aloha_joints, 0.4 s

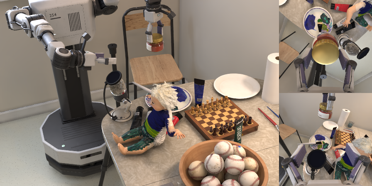R joints 110 -12 29 76 -88 68, 694 94 360, -20 93 -32, 94 27 20, 96. L joints 144 8 65 -8 -78 -150, 632 326 387, 0 2 -100, 55 -84 -2, 67. Torso joints 597. Camera 2116 -223 1171, -79 24 -57, 33 94 -5
[2.512, 0.134, 1.141, -0.133, -1.358, -2.614, 0.70, 1.922, -0.211, 0.514, 1.323, -1.541, 1.183, 1.00, 0.597]

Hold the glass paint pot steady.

[2.433, -0.014, 0.927, 0.008, -1.502, -2.815, 0.60, 1.805, -0.261, 0.401, 1.566, -1.554, 1.357, 1.00, 0.597]
